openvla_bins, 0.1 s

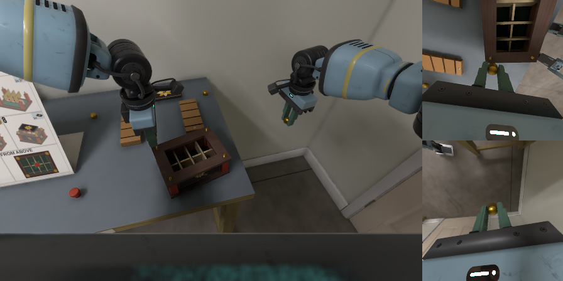R 260 -72 695, 0 64 76, -36 -71 60, 21. L -154 -7 538, -1 64 77, 22 75 -62, 22. Base. Head 0 50. Camera 541, 0 -64 -77

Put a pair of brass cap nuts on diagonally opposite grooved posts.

115 128 112 128 126 125 1 128 133 135 128 127 127 0 128 128 128 128 128
